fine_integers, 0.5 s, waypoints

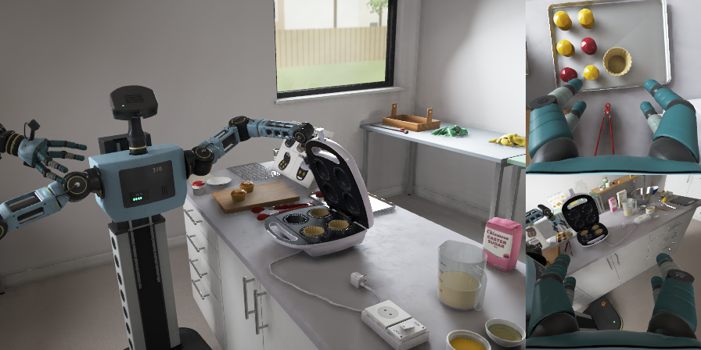R 318 -268 406, 45 79 -41, 79 -57 -22, 112, tips 19 -66 131, 19 66 131, -19 66 131, -19 -66 131. L 278 707 146, 11 41 -91, 97 -25 0, 82, tips 19 49 131, 19 -49 131, -19 -49 131, -19 49 131. Base. Camera 1547 -449 700, -79 53 -30, 56 82 -5
31781,-26837,40612,-20205,-8677,-11387,11170,1858,-6585,13116,1857,6569,13122,-1857,6569,13122,-1857,-6569,13122,27823,70683,14584,-22397,-17326,-4977,8170,1856,4885,13101,1857,-4905,13112,-1857,-4904,13136,-1857,4941,13148,0,0,0

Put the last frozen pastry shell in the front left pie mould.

31822,-26777,40608,-20210,-8677,-11388,11170,1858,-6583,13116,1857,6567,13123,-1857,6567,13123,-1857,-6567,13123,30972,78172,9584,-21081,-17876,-5438,8166,1856,4893,13100,1857,-4924,13111,-1857,-4920,13135,-1857,4937,13152,-1,8,-3
